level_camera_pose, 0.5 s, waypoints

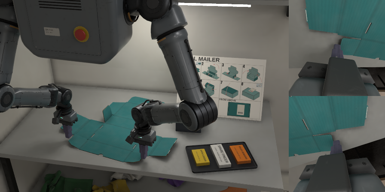R -32 958 1171, 0 100 0, 91 0 -42, 0. L -380 959 1332, 0 100 0, 91 0 -42, 0. Base. Camera 994, -2 50 87, 100 3 0
R492740543500600500591500458000 L405740583500600500591500458000 B500500500

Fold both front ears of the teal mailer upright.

R490741544499600501591501458000 L407741582502600499591498458000 B499500500
